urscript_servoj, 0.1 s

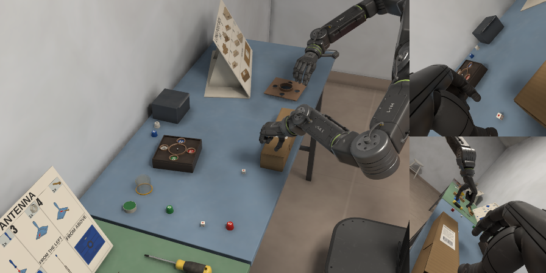R joints 56 67 -87 108 -24 33 78, 417 -133 943, 9 55 -83, 13 82 56, 40, tips 13 13 105, 18 65 105, 3 66 105, -11 66 102, -23 67 92. L joints 27 73 -56 127 22 -45 56, 453 246 917, 17 -5 -98, -95 25 -18, 26, tips 13 -13 104, 13 -66 106, 5 -37 62, -9 -34 56, -18 -33 50. Torso joints 779. Base. Camera 170 1531 1920, 29 -75 -60, -94 -35 -3
servoj([0.9791, 1.1627, -1.5215, 1.8795, -0.4116, 0.5840, 1.3564]) # right
rq_move(130) # right
set_thumb([0.013, 0.013, 0.105]) # right
set_index([0.018, 0.065, 0.105]) # right
set_middle([0.003, 0.066, 0.105]) # right
set_ring([-0.011, 0.066, 0.102]) # right
set_little([-0.023, 0.067, 0.092]) # right
servoj([0.4724, 1.2736, -0.9687, 2.2151, 0.3920, -0.7773, 0.9829]) # left
rq_move(174) # left
set_thumb([0.013, -0.013, 0.104]) # left
set_index([0.013, -0.066, 0.106]) # left
set_middle([0.005, -0.037, 0.062]) # left
set_ring([-0.009, -0.034, 0.056]) # left
set_little([-0.018, -0.033, 0.050]) # left
set_torso([0.779])
set_base([0.000, 0.000, 0.0000])

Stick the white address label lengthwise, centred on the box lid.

halt
